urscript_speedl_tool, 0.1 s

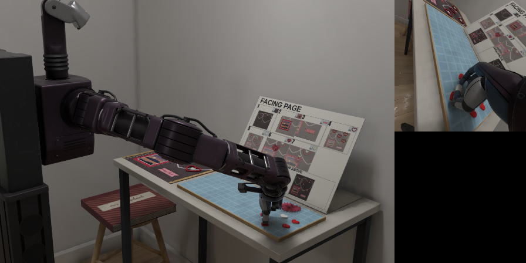R 191 546 1048, 0 100 1, 12 -1 99, 8, tips 15 24 91, 15 53 92, 5 37 54, -9 35 48, -18 35 44. Base. Camera 564, 0 27 96, 100 -1 0

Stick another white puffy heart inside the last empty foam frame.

speedl(in_tool([0.065, 0.106, 0.001, 0.00, 0.00, 0.00]), a=5)
rq_move(255)
set_thumb([0.000, 0.000, 0.000])
set_index([0.000, 0.000, 0.000])
set_middle([0.000, 0.000, 0.000])
set_ring([0.000, 0.000, 0.000])
set_little([0.000, 0.000, 0.000])
set_base([0.000, 0.000, 0.00])
